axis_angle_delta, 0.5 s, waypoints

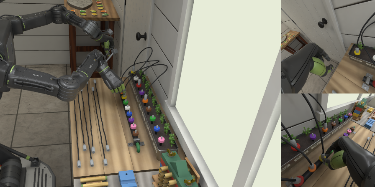R 622 -59 80, 41 18 -89, 40 -92 -1, 7, tips 18 32 124, 16 63 125, 7 45 63, -10 43 56, -22 42 51. L 597 188 177, 24 -4 -97, -58 -80 -12, 5, tips 15 -32 123, 16 -61 125, 6 -44 73, -10 -40 66, -21 -39 59. Base. Camera 342 -1418 936, 23 82 -53, 97 -22 9

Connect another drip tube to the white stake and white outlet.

right position: -6.3 -14.5 6.6; rotation: -0.69 0.47 0.55 34.0; gripper: 1.5; thumb: -0.3 -0.6 0.0; index: 0.0 0.5 0.0; middle: -0.1 -0.2 1.2; ring: 0.0 -0.2 0.8; little: 0.1 -0.3 0.7
left position: -5.8 -1.6 -2.9; rotation: 0.71 0.44 -0.55 34.0; gripper: 1.1; thumb: 0.0 0.4 0.1; index: -0.1 -0.4 0.1; middle: -0.1 0.0 0.0; ring: 0.0 0.0 0.1; little: 0.0 0.1 0.0
base: 0.0 0.0 0.0
